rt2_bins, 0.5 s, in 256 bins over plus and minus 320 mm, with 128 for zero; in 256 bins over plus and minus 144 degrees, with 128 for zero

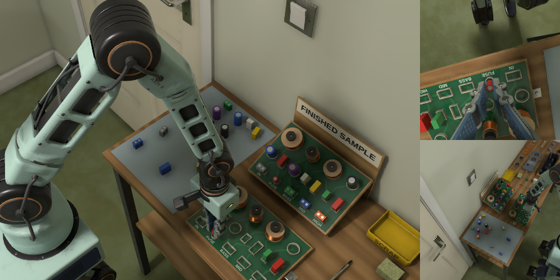R 354 -161 57, 1 0 -100, 1 100 0, 12. Base. Camera -57 -614 1131, 42 48 -77, 74 -67 -1

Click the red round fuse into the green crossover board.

0 128 128 125 128 128 128 255 128 128 128
